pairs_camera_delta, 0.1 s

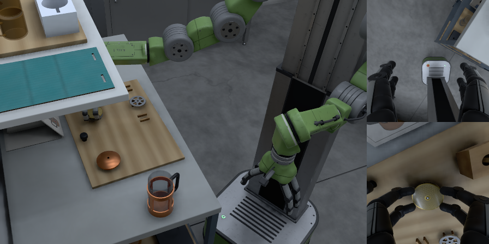R -328 -35 1493, -2 74 67, -9 -67 73, 45, tips 18 -31 133, 18 29 130, -18 31 131, -18 -33 132. L 239 195 1133, -6 72 69, -75 -49 44, 126, tips 18 74 147, 18 -74 147, -18 -74 147, -18 74 147. Base. Camera 1901, 4 -72 -69

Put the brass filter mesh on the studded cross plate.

R: position x=+0 y=+4 z=+4 grip=-15 thumb thumb_x=+0 thumb_y=+4 thumb_z=-1 index index_x=+0 index_y=-7 index_z=-2 middle middle_x=+0 middle_y=-8 middle_z=-3 ring ring_x=+0 ring_y=+10 ring_z=-4 | L: position x=+0 y=+0 z=+0 rotation rx=+0.0 ry=-0.1 rz=+0.1 | base forward=+0 left=+0 turn_left=+0.0
